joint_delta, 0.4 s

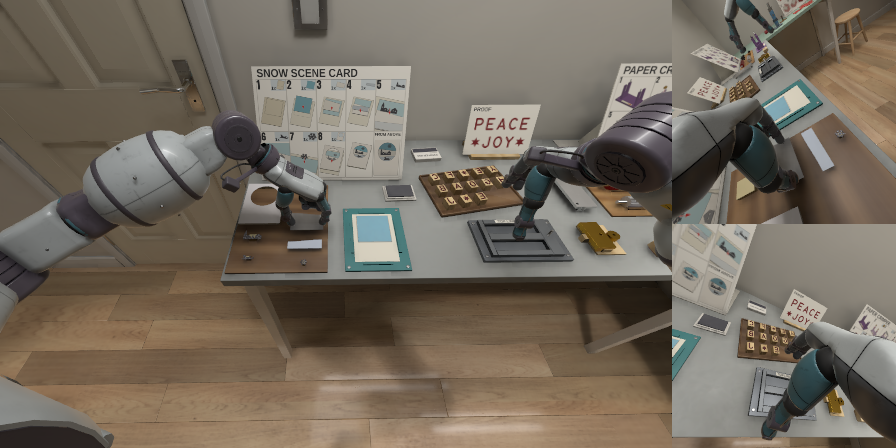R joints 77 53 -45 125 -136 90 -127, 680 -216 156, 0 0 -100, 100 0 0, 119, tips 21 -14 152, 30 130 154, 6 130 155. L joints 60 56 -36 115 84 -71 -32, 610 216 44, -1 -1 -100, -31 95 0, 36, tips 22 -20 154, 21 -97 155, 9 -55 86. Torso joints 429. Base. Head 17 51. Camera 212 22 556, 61 18 -77, 29 -96 0

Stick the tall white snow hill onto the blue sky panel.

L549424463507439469576497t500498500i500503500m500500501 B500500500
